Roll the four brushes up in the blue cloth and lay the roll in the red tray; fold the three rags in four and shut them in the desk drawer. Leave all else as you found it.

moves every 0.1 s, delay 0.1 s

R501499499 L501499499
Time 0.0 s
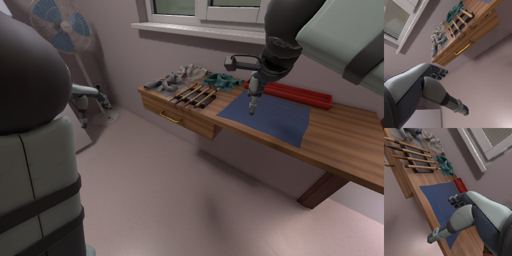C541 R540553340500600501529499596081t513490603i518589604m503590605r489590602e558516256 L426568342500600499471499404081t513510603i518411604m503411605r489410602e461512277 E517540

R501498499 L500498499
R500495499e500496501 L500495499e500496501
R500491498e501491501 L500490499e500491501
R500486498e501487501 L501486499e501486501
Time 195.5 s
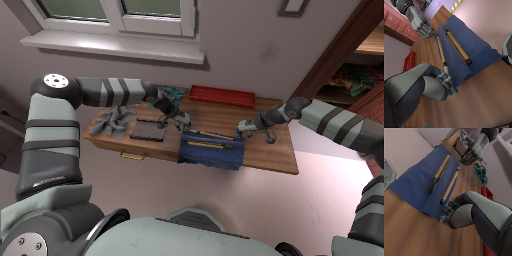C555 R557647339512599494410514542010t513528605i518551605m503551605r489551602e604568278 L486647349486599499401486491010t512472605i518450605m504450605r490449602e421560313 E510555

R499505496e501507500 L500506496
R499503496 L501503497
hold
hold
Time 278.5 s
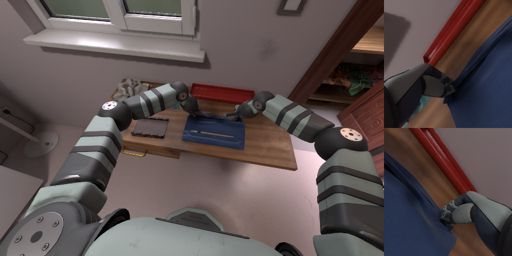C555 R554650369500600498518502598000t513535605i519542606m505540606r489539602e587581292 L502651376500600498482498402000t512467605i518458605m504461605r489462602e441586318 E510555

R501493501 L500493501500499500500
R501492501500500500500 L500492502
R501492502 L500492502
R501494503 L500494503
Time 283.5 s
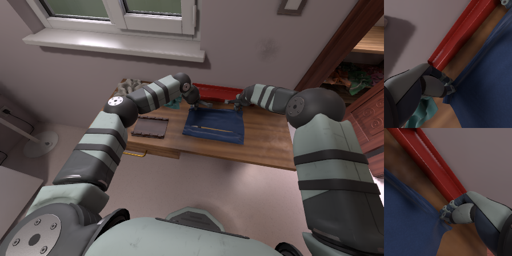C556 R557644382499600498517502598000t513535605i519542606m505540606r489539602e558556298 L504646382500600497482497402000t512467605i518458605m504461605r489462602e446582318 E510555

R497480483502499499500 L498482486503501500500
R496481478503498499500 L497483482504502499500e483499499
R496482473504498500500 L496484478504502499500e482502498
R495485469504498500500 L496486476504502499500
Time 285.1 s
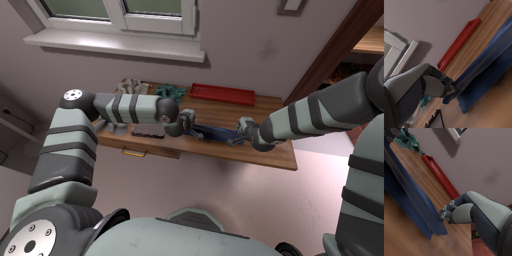C555 R549631338502598522506478597000t513535605i519542606m505540606r489539602e560525282 L497635348507598520472521406000t512467605i518459605m504461605r489462602e425574316 E510555

R496514477504498500500 L498512483504503499500
R496516478504498500500 L497513484504503499500
R497515481504497499500 L497512485504502499500
R498514483504497500500 L498511487504502499500
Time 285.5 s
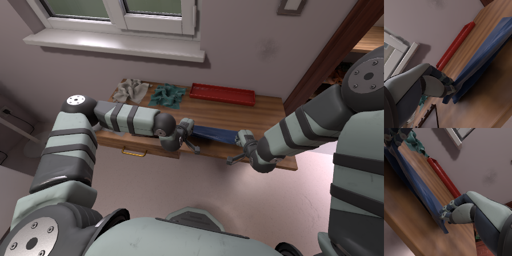C555 R547637328501596528503472596000t513535605i519542606m505540606r489539602e558530286 L496639341509596526469528409000t512467605i518459605m504461605r489462602e423578315 E510555

R498512485504498500500 L500510488503503499500
R498511486504498500500 L499508489503503499500e485494495
R497509488504498500500 L500507489503503498500e493481499
R498508490503498500500e486514509 L500506491503502498500e507469504
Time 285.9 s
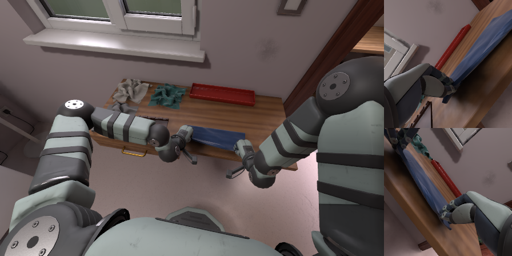C555 R546643321500594534499466594000t513535605i519542606m505540606r489539602e558539292 L496645336512594531466533412000t512467605i518459605m504461605r489462602e418580313 E510555

R500506492502499500500e482509508 L498503496503501499500e512469505
Re488504504
hold
hold
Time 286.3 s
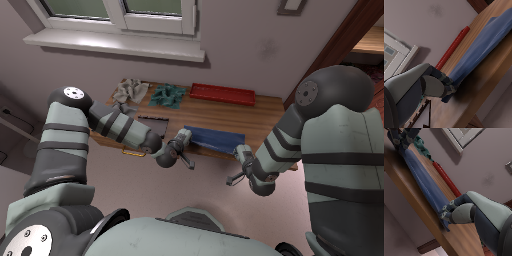C555 R545646318499593538497462593000t513535605i519542606m505540606r489539602e554543294 L495647334514593534465537414000t512467605i518459605m504461605r489462602e422570315 E510555

L500499499
hold
hold
hold
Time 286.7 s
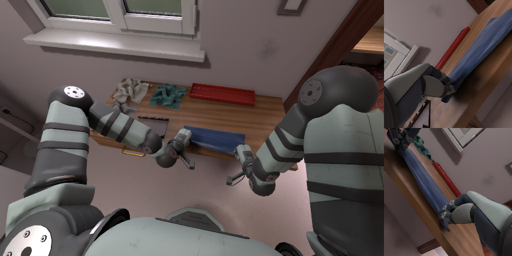C555 R546646318499593538497462593000t513535605i519542606m505540606r489539602e555543294 L495647334514593534465537414000t512467605i518458605m504461605r489462602e422569315 E510555

Rt502525487i497485493m499494496r499503501 Lt503474487i498514493m500506496r500497501
Rt500504497i499503500m498508500r499514502 Lt501494497i499496500m499490501r498486502
Rt499479500i500523501m499525501r498526501 Lt501519500i500474502m499471502r499467502
Rt500469500i500530500m499528501r499531499 Lt501529500i500470500m500470501r499469500
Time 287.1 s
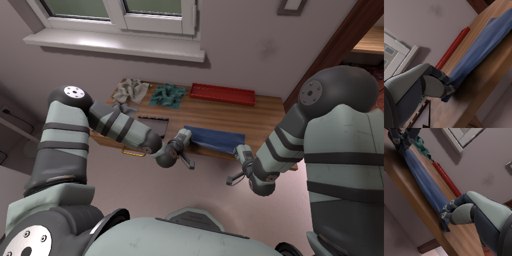C555 R546646318499593538497462593000t513536604i518545606m504545605r488547604e555543294 L495647334514593534465537414000t512466604i518455606m503455606r488453604e422569315 E510555

Rt500470500i499525499r501521498 Lt500529500i500478499m500480499r502483498
Rt500484499m500512498r502511498 Lt500515499i500489498m500489498r502492497
Rt500495499m500506499
Rt500499500 Lt500501500
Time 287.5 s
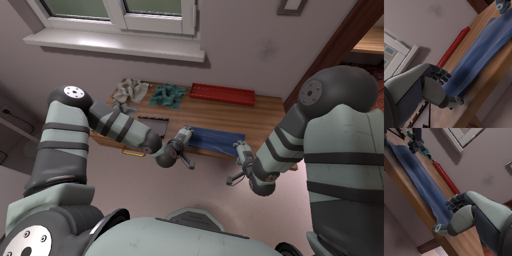C555 R546646318499593538497462593053t513506605i518573606m504570606r489573602e555543294 L495647334514593534465537414052t513494605i518429606m503429606r489429603e422569315 E510555

hold
hold
hold
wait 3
L502500499
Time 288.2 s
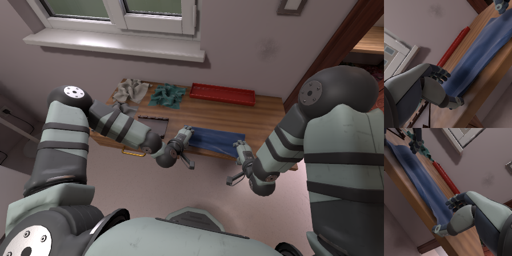C555 R546646318499593538497462593056t513505605i517574605m504573605r489574602e555543294 L495647334514593534465537414056t513495605i518427605m503426605r489426602e422569315 E510555

Re493499501
Le497502500
hold
L500499499
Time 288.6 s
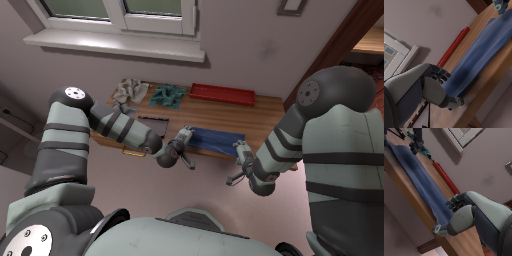C555 R546646318499593538497462593056t513505605i517574605m504573605r489574602e555543294 L495647334514593534465537414056t513495605i518427605m503426605r489426602e422570315 E510555

Le502498501
Le510492503
Le518485505
Le522483504
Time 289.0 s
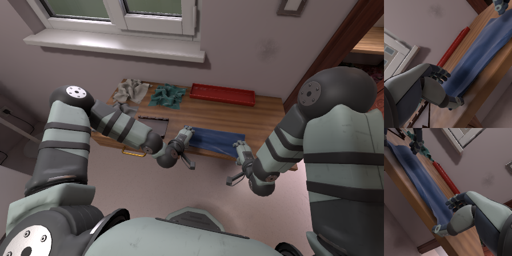C555 R546646318499593537497462593056t513505605i517574605m504573605r489574602e556544294 L496647334515593534465537414056t513495605i518427605m503426605r489426602e423570315 E510555

Le524482503
L500499499e527482502
Le530482501
Le531483499
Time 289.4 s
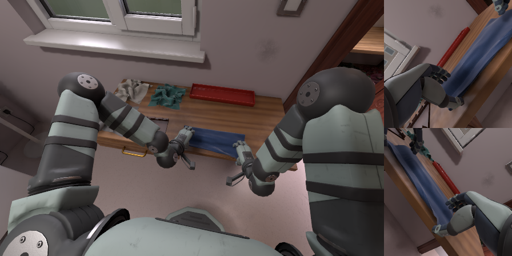C555 R546647318499593538497462593056t513505605i517574605m504573605r489574602e555544294 L495648334515593534465537414056t513495605i518427605m503426605r489426602e433562317 E510555

Le533482497
L501499499e536481495
Le538483494
Le539484492
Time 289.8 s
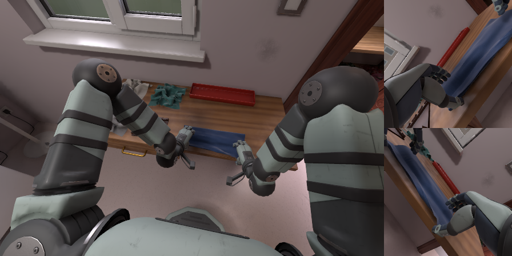C555 R545646318499593538497462593056t513505605i517574605m504573605r489574602e555543294 L495647334514593534464537414056t513495605i518427605m503426605r489426602e447553316 E510555

L500499499e540485489
Re488499500 Le539485488
Re484498500 L501498499501500500500
Re484498500
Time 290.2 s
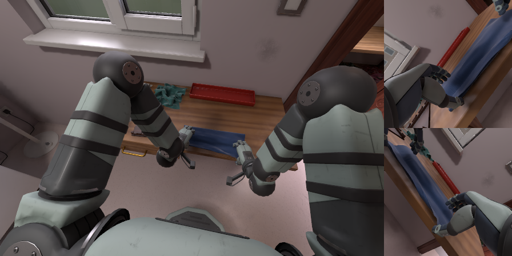C555 R545646318499593538497462593056t513505605i517574605m504573605r489574602e555543294 L495647334514593534464537414056t513495605i518427605m503426605r489426602e462547312 E510555

Re483498500
Re479499500
R499498500t500498500i500502500m500503500r500503500e477497499 L501498498498499500500t500497500i500503500m500502500r500503500
R501494501498500500500t500494500i500506500m500507500r500506500e478489495 L502492498494497502500t500495500i500505500m500505500r500505500e503484492
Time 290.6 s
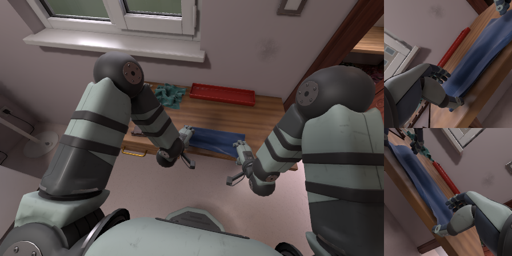C555 R545646318499593537497463593056t513505605i517574605m504573605r489574602e554543294 L495647334514593534465537414056t513495605i518427605m503426605r489426602e462548313 E510555

R501490502496500500500t500491500i500509500m500509500r500509500e495483490 L503487498490495504500t500495500i500505500m500505500r500505500
R502490503496500500500t500489499i500508500m500510500r500509500e512482490 L505487497488494505500t500495500i500504500m500505500r500504500
R503492504496499500500t500490499i500509499m500510500r500509500e516485492 L507491497488494505500t500495500i500503500m500501500
R503493505497499501500r500507500e512489493 L509496497488495504500t500501500i500501500m500501500r500500501
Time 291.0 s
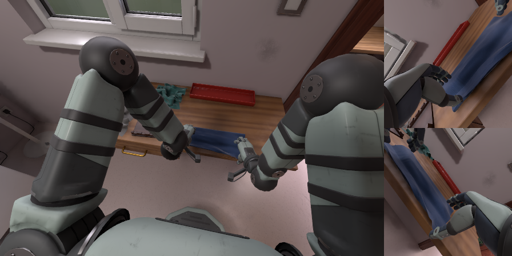C555 R546643320500594533497467594078t513494604i518584605m503584606r489585602e551537291 L497643334507598521470522407044t513489605i518432605m503432605r489432602e462539309 E510555

R502494506498499500500e506492494 L511499496487495503500t500499500i500501500m500501500r500501500
R502495507498500500500e503493495 L513501494487495503500r500501500
R503495507e502494496 L514502493487495503500t500499500
R504497507499500500500 L514504493487495503500
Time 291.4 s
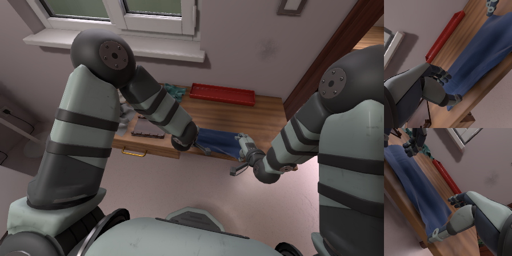C555 R548641322499596529497471596081t513490603i518589604m503589606r489590602e554533288 L502643331501600502476503403042t513488605i518434605m503433605r489433602e462536306 E510555

R504498508499500500500 L512504495488495503500
R503499508499500500500 L507505497492496502500
R502499507 L503507498496498501500
R502499506 L501509499
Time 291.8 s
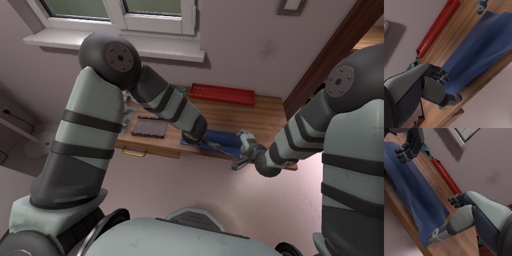C555 R549640326499596528497472596081t513489603i518589604m503589606r489590602e555531287 L505645329498599487483487402042t513488605i518434605m503433605r489433602e464537307 E510555

R502499505 L500509499
R501500503 L500505499500500500500
hold
hold
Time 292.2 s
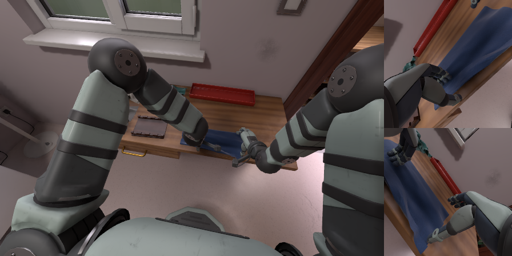C555 R550640328499596528497472596081t513489603i518589604m503589606r489590602e556531287 L506648329498599487483486402042t513488605i518434605m503433605r489433602e466539308 E510555

hold
hold
hold
L498500500
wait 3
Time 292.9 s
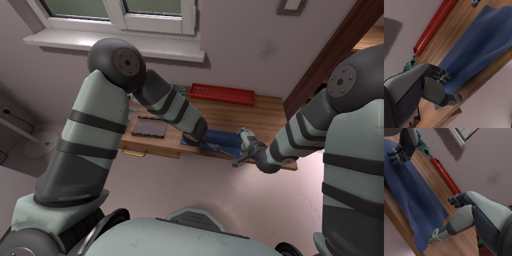C555 R550640328499596528497472596081t513489603i518589604m503589606r489590602e556531287 L505648329497599487483486402042t513488605i518434605m503433605r489433602e466540308 E510555

L500499499
hold
L500500499
L499501499
L499502499
hold
L500501499
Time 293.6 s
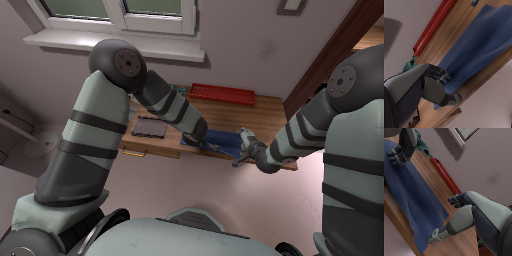C555 R550640328499596528497472596081t513489603i518589604m503589606r489590602e556531287 L505649329497599487483486402042t513488605i518434605m503433605r489433602e466540308 E510555

L500502499
hold
L500501499
L499501499
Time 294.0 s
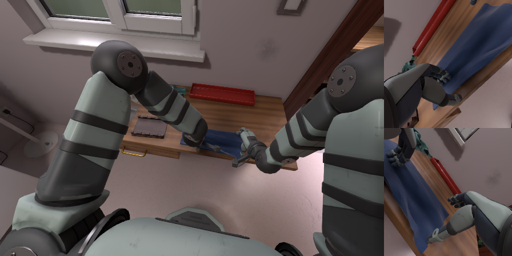C555 R550640328499596528497472596081t513489603i518589604m503589606r489590602e556531287 L505649329497599487483486402042t513488605i518434605m503433605r489433602e466541308 E510555

L499502499
L500502499
L500502499
L499499499
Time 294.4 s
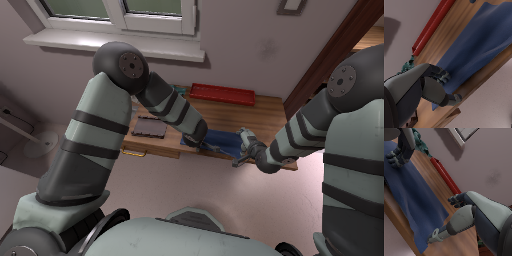C555 R550640328499596528497472596081t513489603i518589604m503589606r489590602e556531287 L506650329497599487483486402042t513488605i518434605m503433605r489433602e466541308 E510555

hold
hold
L500500499
hold
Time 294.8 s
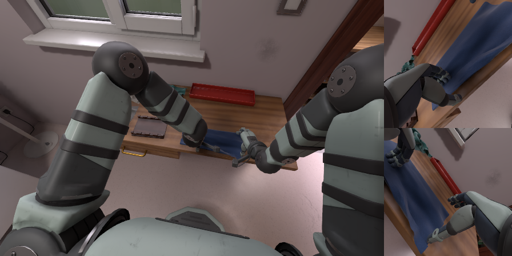C555 R550640328499596528497472596081t513489603i518589604m503589606r489590602e556531287 L505650329497599487483486402042t513488605i518434605m503433605r489433602e466541308 E510555

hold
hold
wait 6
L499499496
L499499493
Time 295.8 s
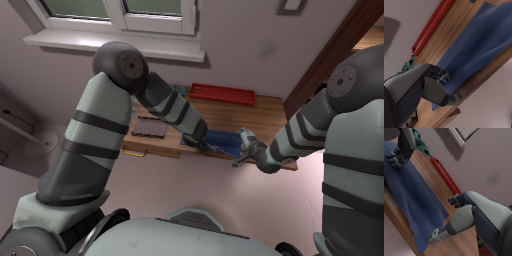C555 R550640328499596528497472596081t513489603i518589604m503589606r489590602e556531287 L505650329497599487483486402042t513488605i518434605m503433605r489433602e466541308 E510555

L498499491
L498499490
L498499489
L498499488
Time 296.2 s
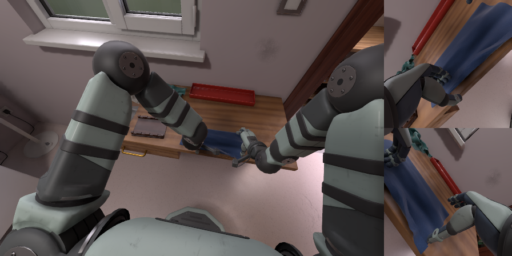C555 R550640328499596528497472596081t513489603i518589604m503589606r489590602e556531287 L505650326497599487483486402042t513488605i518434605m503433605r489433602e467541308 E510555

L497499489
L497500489
L498500489
L498500489
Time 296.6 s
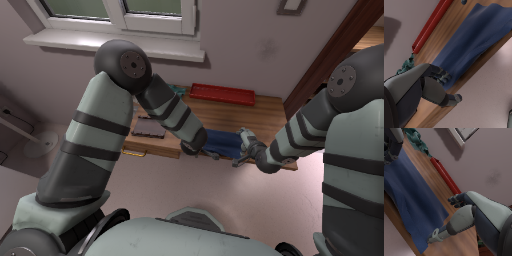C555 R550640328499596528497472596081t513489603i518589604m503589606r489590602e556531287 L504650322498599487483486402042t513488605i518434605m503433605r489433602e468540307 E510555

L498499489
L498499488
L498500489
L497500490
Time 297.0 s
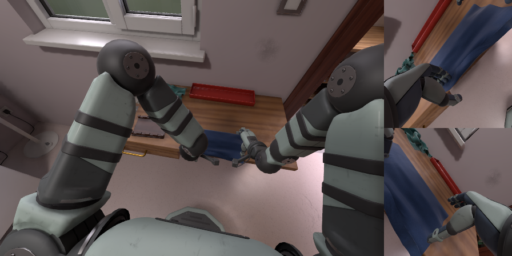C555 R550640328499596528497472596081t513489603i518589604m503589606r489590602e556531287 L503650317498599487483486402042t513488605i518434605m503433605r489433602e470539306 E510555

L498500493
hold
hold
L500499499
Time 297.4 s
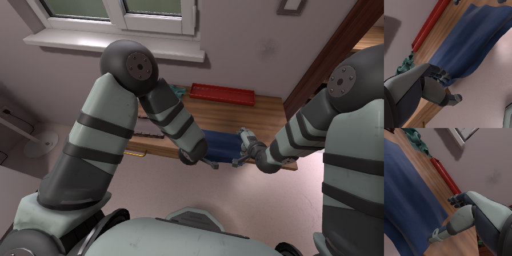C555 R550640328499596528497472596081t513489603i518589604m503589606r489590602e556531287 L503650315497599487483486402042t513488605i518434605m503433605r489433602e472539306 E510555

hold
hold
hold
hold
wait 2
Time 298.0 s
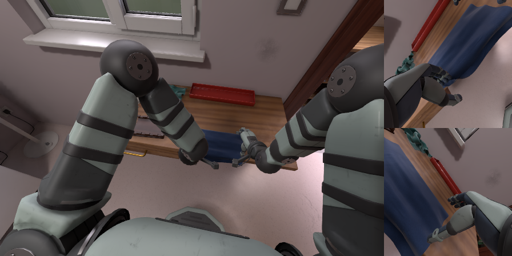C555 R550640328499596528497472596081t513489603i518589604m503589606r489590602e556531287 L503650314497599487483486402042t513488605i518434605m503433605r489433602e472539305 E510555

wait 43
L498500499
L493499501
L488499503
L485499504
L483499503
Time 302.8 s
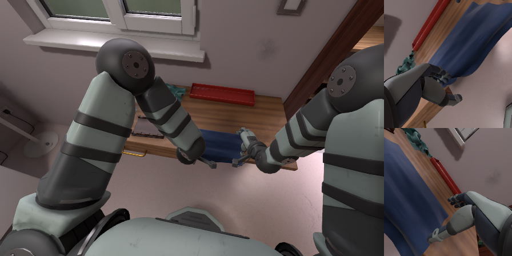C555 R550640328499596528497472596081t513489603i518589604m503589606r489590602e556531287 L500650315497599487483486402042t513488605i518434605m503433605r489433602e469539306 E510555

L483499503
L483499503
L482499502499500500500
L481499502
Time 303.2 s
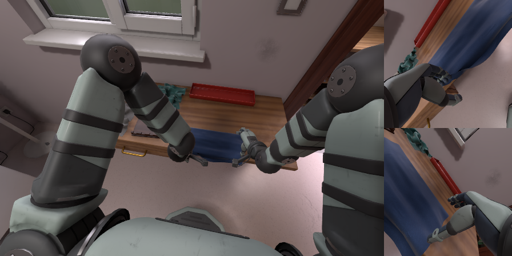C555 R550640328499596528497472596081t513489603i518589604m503589606r489590602e556531287 L494650317498599487483486402042t513488605i518434605m503433605r489433602e463538308 E510555

L481500502
L480500503
L482500503
L484498502501501500500e477502503
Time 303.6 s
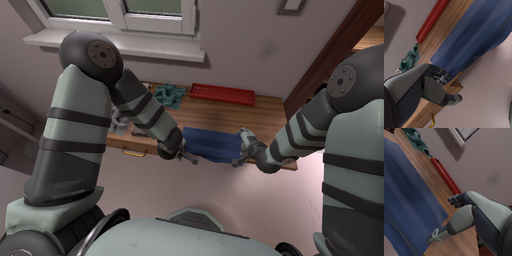C555 R550640328499596528497472596081t513489603i518589604m503589606r489590602e556531287 L486650318498599486483486403042t513488605i518434605m503433605r489433602e454537309 E510555

L486492502504504499500e477498500
L489486502508506498500e478493496
L494482504510507497500
L499483506512507497500
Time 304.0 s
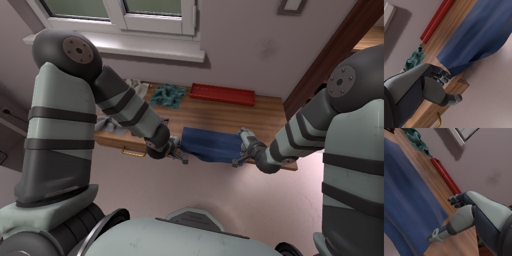C555 R550640328499596528497472596081t513489603i518589604m503589606r489590602e556531287 L480647320499600492478492403042t513488605i518434605m503433605r489433602e445536308 E510555

L506484511513507496500
L512487517513507496500
L519489524514506496500
L522492525514505496500
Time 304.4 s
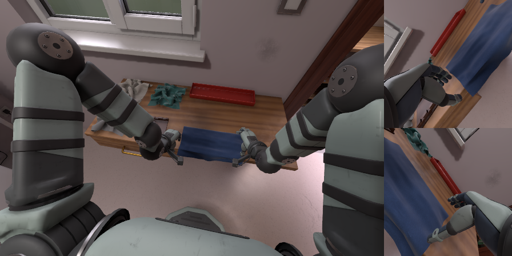C555 R550640328499596528497472596081t513489603i518589604m503589606r489590602e556531287 L482640326504599510468511406042t513488605i518434605m503433605r489433602e439535308 E510555

L516495516509504497500
hold
hold
L500499498
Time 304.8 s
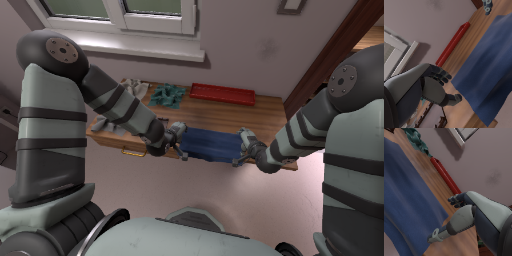C555 R550640328499596528497472596081t513489603i518589604m503589606r489590602e556531287 L488638333509597522463524410042t513488605i518434605m503433605r489433602e439537309 E510555

hold
hold
hold
hold
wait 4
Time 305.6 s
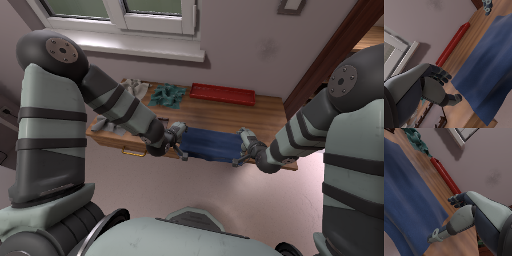C555 R550640328499596528497472596081t513489603i518589604m503589606r489590602e556531287 L488638333509597522463524410042t513488605i518434605m503433605r489433602e439537309 E510555

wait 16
Li500499500
Lt513495500i500491500m500496501r500499500
Lt535476494i502475496m500483502r499490501
Lt544457481i503461488m500464497r498470497
Lt530445467i504458478m500450485r497456486
Lt503447463i503474483m501463484r497463483
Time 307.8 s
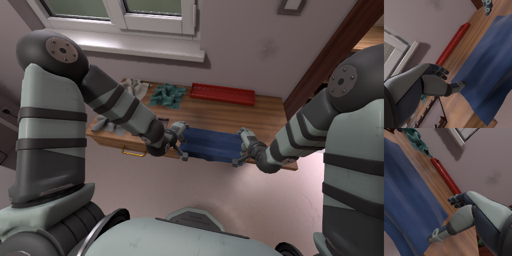C555 R550640328499596528497472596081t513489603i518589604m503589606r489590602e556531287 L488638333509597522463524410044t548467600i519408602m503414607r488420603e439537309 E510555

Lt488465475i502487488r498481488
Lt490484488i501495494m500491492r499491493
Lt493495498m500493493r500494495
Lt494497500r500495495
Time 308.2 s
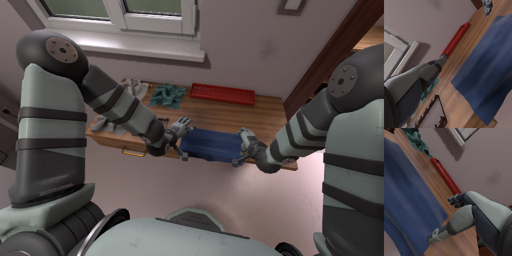C555 R550640328499596528497472596081t513489603i518589604m503589606r489590602e556531287 L488638333509597522463524410025t552416563i522381583m504376591r485383587e439537309 E510555

Ri500501500 Lt495498501
Rt514509502i501506498m500503499
Rt538530498i502515492m500513497r500506498 Lt499499499
Rt549556484i504527482m500523493r498517492 Lt501500499
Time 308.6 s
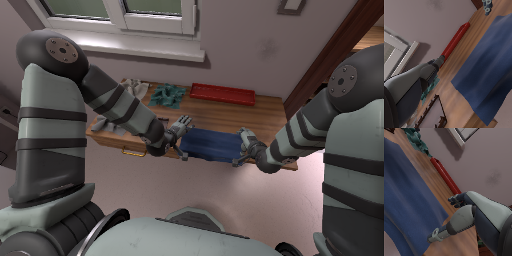C555 R550640328499596528497472596081t513490603i518590604m503590605r489590602e556531287 L488638333509597522463524410025t547413563i523380581m504371586r485378582e439537309 E510555

Rt533572467i504525481m500531485r497521488
Rt499569462r497522485 Lt500500499
Ri501506494m500512491r498513490
Ri500503496m500507493r499508492
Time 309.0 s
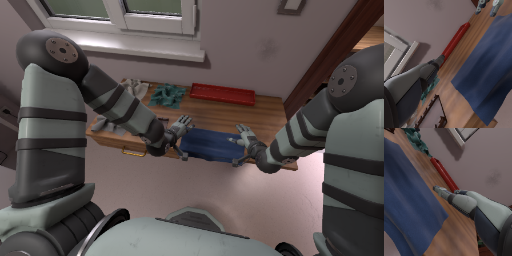C555 R550640328499596528497472596041t567566574i522616587m503622592r487613590e556531287 L488638333509597522463524410025t547413562i523380581m504371586r485378582e439537309 E510555

Rt489507498i500500499r499504495
R499501499t494503499i500500499 L502501499
R492509502503499500500i501503496 L512510502503501499500t500500501
R485517505505498500500t498501499 L522520504506501497500
